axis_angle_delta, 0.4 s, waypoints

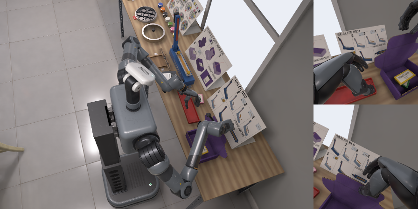R 574 -80 1091, 9 25 -96, 99 3 10, 34, tips 17 21 124, 26 72 124, 6 72 124, -15 72 121. L 482 146 1002, -1 -50 -86, -100 0 1, 54, tips 17 -11 124, 27 -81 125, 6 -82 125, -16 -82 121. Base. Camera -75 -574 2458, 20 47 -86, 96 -29 6

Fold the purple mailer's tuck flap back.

right position: -0.6 0.1 -2.8; rotation: 0.03 0.18 0.98 0.2; gripper: 3.4; thumb: 0.0 0.0 0.0; index: 0.0 0.0 0.0; middle: 0.0 -0.1 0.0; ring: 0.0 -0.1 0.0
left position: 0.0 0.0 0.0; thumb: 0.0 0.0 0.0; index: 0.0 0.0 0.0; middle: 0.0 0.0 0.0; ring: 0.0 0.1 0.0
